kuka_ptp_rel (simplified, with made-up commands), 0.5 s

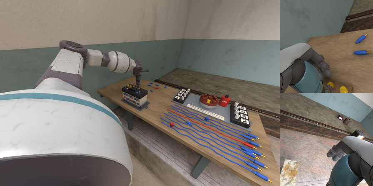R joints 115 39 -44 99 57 -106 42, 805 -215 359, 0 0 -100, 100 -1 0, 119, tips 21 -14 152, 30 130 154, 6 130 155. L joints 69 104 -57 85 66 -55 74, 491 954 53, -1 0 -100, -26 -96 0, 22, tips 21 -37 153, 34 -79 154, 9 -79 154. Torso joints 344. Base. Head 70 31. Camera 193 85 496, 29 80 -52, 94 -34 0

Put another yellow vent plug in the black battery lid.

R: PTP_REL {A1 0.04, A2 -0.05, A3 -0.02, A4 -0.02, A5 -0.02, A6 -0.03, A7 0.01}
L: PTP_REL {A1 1.48, A2 -0.81, A3 -2.22, A4 -0.32, A5 -0.99, A6 0.69, A7 0.64}
L: GRIP(21.8)
